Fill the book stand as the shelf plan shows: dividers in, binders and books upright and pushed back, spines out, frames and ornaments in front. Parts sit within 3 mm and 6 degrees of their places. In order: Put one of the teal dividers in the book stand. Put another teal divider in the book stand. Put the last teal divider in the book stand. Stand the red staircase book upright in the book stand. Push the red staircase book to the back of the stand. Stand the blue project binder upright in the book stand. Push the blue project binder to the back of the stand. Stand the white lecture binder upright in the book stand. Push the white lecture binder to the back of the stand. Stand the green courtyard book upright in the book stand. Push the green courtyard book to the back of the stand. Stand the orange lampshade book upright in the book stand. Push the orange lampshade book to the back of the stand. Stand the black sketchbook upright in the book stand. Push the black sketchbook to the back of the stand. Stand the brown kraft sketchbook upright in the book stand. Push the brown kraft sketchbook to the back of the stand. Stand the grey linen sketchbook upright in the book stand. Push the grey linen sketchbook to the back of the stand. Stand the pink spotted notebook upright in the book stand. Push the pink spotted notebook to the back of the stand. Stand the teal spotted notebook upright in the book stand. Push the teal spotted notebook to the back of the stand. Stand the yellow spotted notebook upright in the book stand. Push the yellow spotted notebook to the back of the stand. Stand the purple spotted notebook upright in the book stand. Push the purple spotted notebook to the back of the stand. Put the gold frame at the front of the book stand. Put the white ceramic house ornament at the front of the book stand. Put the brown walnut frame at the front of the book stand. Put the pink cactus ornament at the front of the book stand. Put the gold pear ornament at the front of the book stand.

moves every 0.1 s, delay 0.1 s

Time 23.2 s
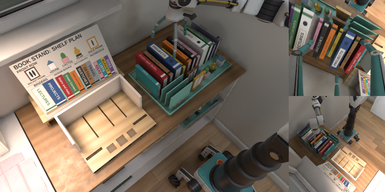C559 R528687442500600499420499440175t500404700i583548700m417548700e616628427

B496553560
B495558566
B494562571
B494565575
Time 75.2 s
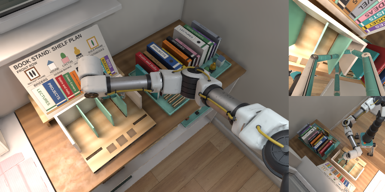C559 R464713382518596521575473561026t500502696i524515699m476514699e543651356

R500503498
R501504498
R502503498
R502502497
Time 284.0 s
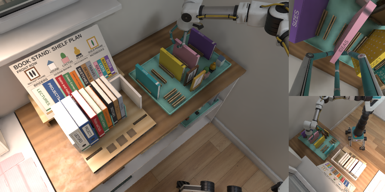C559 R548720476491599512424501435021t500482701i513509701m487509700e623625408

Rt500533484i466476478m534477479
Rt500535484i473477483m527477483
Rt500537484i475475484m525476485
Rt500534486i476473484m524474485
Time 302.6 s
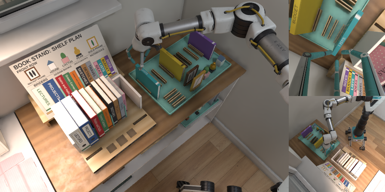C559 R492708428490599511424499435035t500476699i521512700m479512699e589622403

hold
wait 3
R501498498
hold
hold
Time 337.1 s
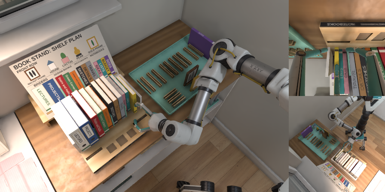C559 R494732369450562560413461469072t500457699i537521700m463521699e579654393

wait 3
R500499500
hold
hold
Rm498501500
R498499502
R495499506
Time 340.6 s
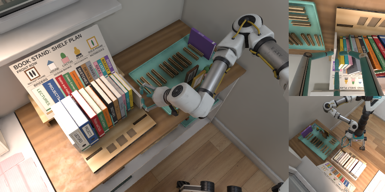C559 R500701377455577546412469465028t500479699i517509699m482510698e596635404

R526478556491493491500
R527490560492493491500
R528498560494494492500
R529504560495494493500
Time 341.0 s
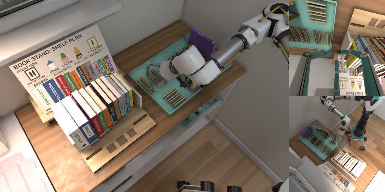C559 R509695396461586533412475460035t500476699i521512700m479512699e619626408

R529508559496494494500
R530510559496495494500
R530511559496495494500
R530512559497495494500e522498497
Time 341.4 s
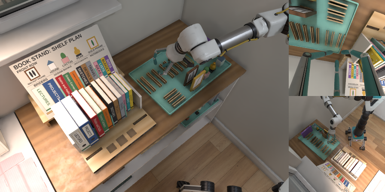C559 R519699417466590526413480456035t500476699i521512700m479512699e633622407

R531512558497495495500e517500497
R531512557498495495500e513501498
R532510557498495495500
R533510556498495494500
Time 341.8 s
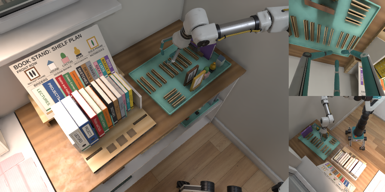C559 R530704437471593520414484451035t500476699i521512700m479512699e640622405

R534509556498496494500
R535507556499495494500
R536504555499495494500
R538501555499495494500
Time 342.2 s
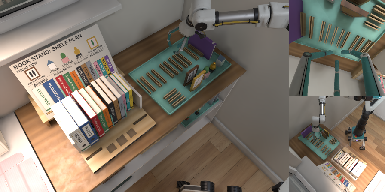C559 R543708459477596516417489446035t500476699i521512700m479512699e641621405

R538499554499495494500
R540497552499495494500
R540495551500495494500
R541493549500495494500
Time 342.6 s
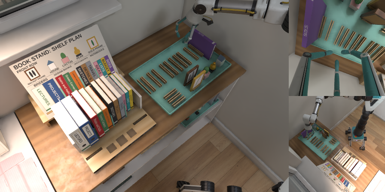C559 R557708478483598513420493441035t500476699i521512700m479512699e637622406

R541493546500495494500
R535495539500496495500
R529497531500497496500
R522500521501498497500
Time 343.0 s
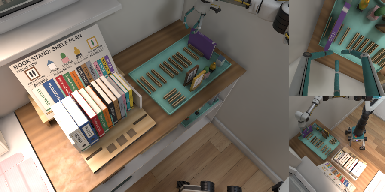C559 R569707494488599511423497437035t500476699i521512700m479512699e629623407

R515502513501498497500
R510504507
R506504503
hold
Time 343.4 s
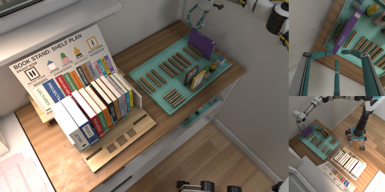C559 R573708498490599511424499435035t500476699i521512700m479512699e625624407

R502500499
hold
hold
hold
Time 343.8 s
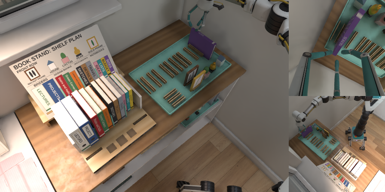C559 R574709498490599511424500435035t500476699i521512700m479512699e624624407

hold
hold
hold
R502497495
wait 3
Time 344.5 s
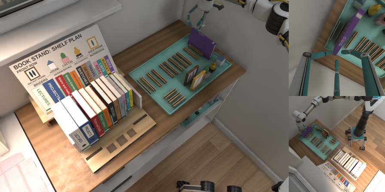C559 R574709498490599511424500435035t500476699i521512700m479512699e625624407

hold
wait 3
R501502497
R501507497
R501513497501500499500
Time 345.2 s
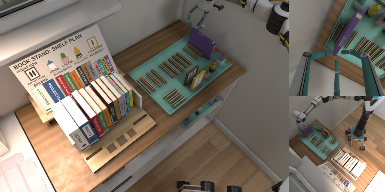C559 R574709498490599511424500435035t500476699i521512700m479512699e625624407

R501516497
R500518497
R501518497
R501516497
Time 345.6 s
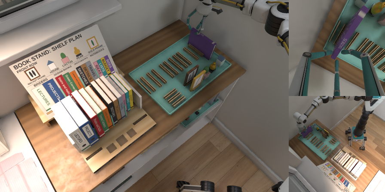C559 R574716498491599512424501435035t500476699i521512700m479512699e624625408

R501513497
R501507497
hold
hold
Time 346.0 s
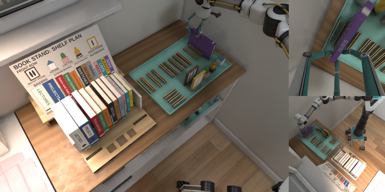C559 R574720498491599512424501435035t500476699i521512700m479512699e622626408

hold
Rt500502500i498499500m502499500
Rt500508500i493496500m507496500
Rt500511500i490494500m510494500
Rt500503499i496498498m504498498
Rt500514494i483489492m517489492
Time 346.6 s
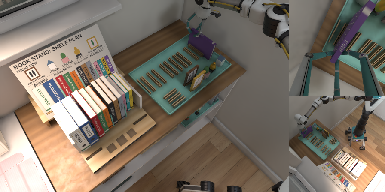C559 R574720498491599512424501435023t500482700i515510700m485510700e622626408

Rt500527488i469480483m530480484
Rt500534485i467477481m533477481
Rt500534484i477477485m523477485
Rt500537483i476474484m525475484
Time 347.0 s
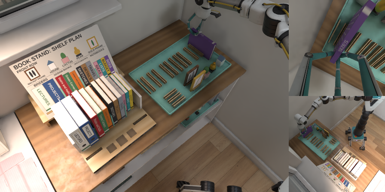C559 R574720498491599512424501435010t500483698i504508695m496508695e622626408

Rt500534485i476473484m524473484
Ri477473484
hold
Rt500535485i478473485m522473485
R502494496
R502487496i479472485m521472485
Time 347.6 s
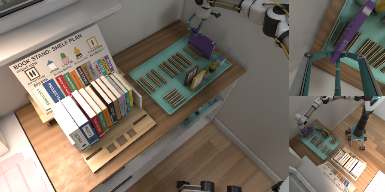C559 R574720498491599512424501435010t500483698i504507696m496507696e623626408

R502477497501500501500i480472485m520472485
R502467497
R502459496502500502500i482472486m519472486
R501454496503500502500
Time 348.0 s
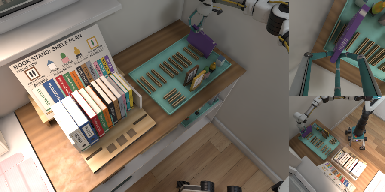C559 R574713498490599513424501435009t500482698i504506696m496506696e626625407

R503454496505500504500t500537484i483471486m517472486
R504456495509500508500
R505460494513500511500i484471486m515472487e552496489
R506463493516500514500i485471487m515472488e556499485
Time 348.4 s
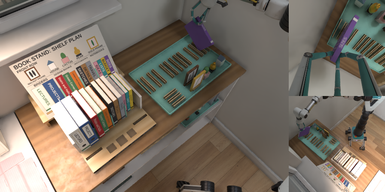C559 R574697498482596523424501435009t500481698i504506696m496506696e642620405

R500465488515500513500e549502484
R490462482511500510500i486471487m513471488
R476463472507500507500
R464469463504500504500i487471487m511471488
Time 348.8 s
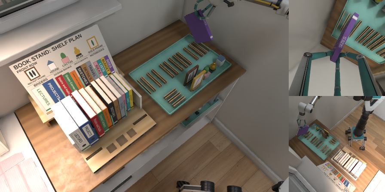C559 R571684494470588537423501436009t500481698i505505696m497505696e657620400

R457479455503500503500
R453487452502500502500
R452492450503500503500e491502504
R452494450503500503500e489504505
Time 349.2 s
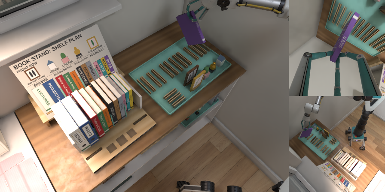C559 R555679479468586540423501436009t500480698i505505696m496505696e657619400

R452495449504500504500e485503506
R453495449504500504500t500539483m510472489e483504507
R454495448505501504500
R454493447505501505500
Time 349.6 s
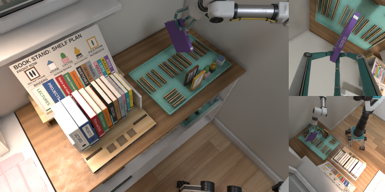C559 R540678464465583544423501437009t500480698i505505696m496505696e654620401

R455492446506501506500
R457491445507500506500
R459490445507500506500
R461489444508500507500
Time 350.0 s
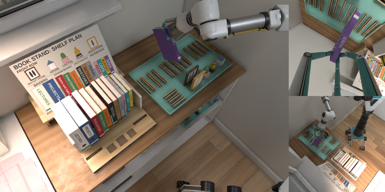C559 R524675447460576551422501438009t500480698i505505696m496505696e646620404

R462487443508500507500
R464486441508500507500
R466484440508500507500
R469483439508500507500
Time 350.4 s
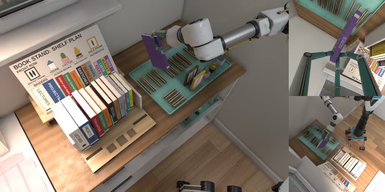C559 R509670425454567558422500438009t500480698i505505696m496505696e630623407

R471483438509500507500
R473482437509499507500
R474483437508499507500t500540482e447510498
R476484438508499507500e445508495
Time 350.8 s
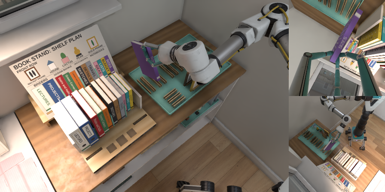C559 R499665404448557564422500437009t500480698i505505696m496505696e612627407

R479487442507499506500e446507492
R483491450507499505500
R488496461505500504500
R493500472504500503500
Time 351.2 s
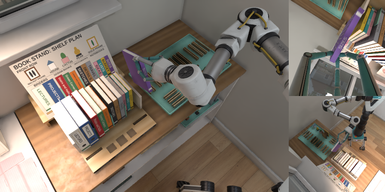C559 R492661388444549567423500436009t500480698i505505696m496505696e597629405

R496503482
R498504489
R500503494
R500501496
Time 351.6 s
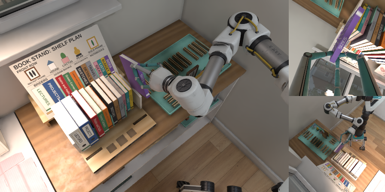C559 R490663383444546569423500437009t500480698i505505696m496505696e589631402

hold
hold
hold
hold
hold
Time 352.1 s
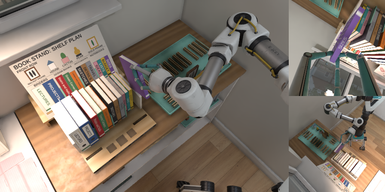C559 R490663382444546568423500436009t500480698i505505696m496505696e588632402

R502498499
R502498500t500541481i487472488m509472489
hold
hold
hold
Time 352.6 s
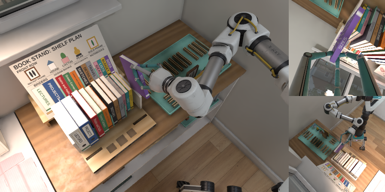C559 R490663383444546568423500436009t500481698i505505696m496505696e589631402

hold
hold
R501497498501500501500
hold
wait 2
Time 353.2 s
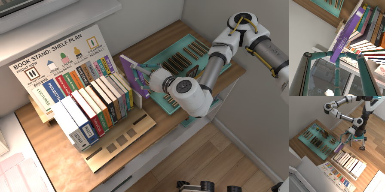C559 R490663383443545569423500436009t500481698i505505696m496505696e589632402

R501498498
R500500497
R499501496
R499502496500499500500
R498503496
R499503496
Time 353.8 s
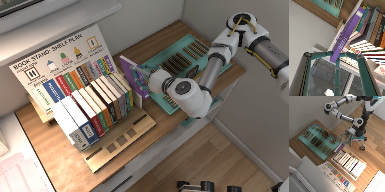C559 R489664382443546568423500436009t500481698i505505696m496505696e588632402

R498503495500500501500
R498503495
R498503495500500501500
R499503495
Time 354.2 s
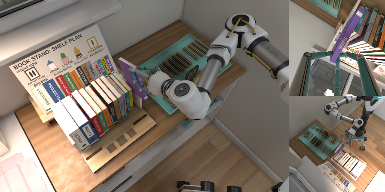C559 R488666381443546568423499436009t500481698i505505696m496505696e587633402

R499503495500499501500
R500504496
R500504497
R501505498
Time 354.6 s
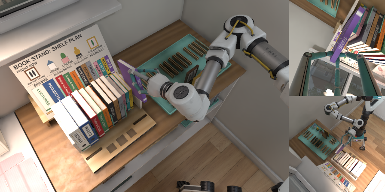C559 R488668380442545568424498435009t500481698i505505696m496505696e586634401

R501505498
R501505498
R501504498
hold
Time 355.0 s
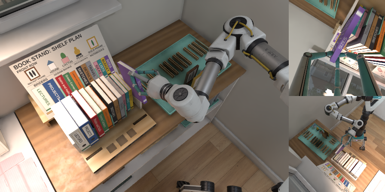C559 R487671380442545567424498435009t500481698i505505696m496505696e586635401

hold
hold
R501504499
R501512499
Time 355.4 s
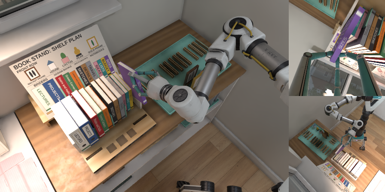C559 R487671380442545567424498435009t500481698i505505696m496505696e586635401

R502525499e503505500
R502535499
R503543499
R503546499
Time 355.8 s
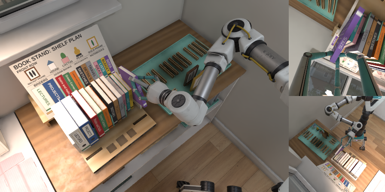C559 R488681380442545568424498435009t500481698i505505696m496505696e586637401

R503541499
R502534499
R501524499
R502517498499500500500
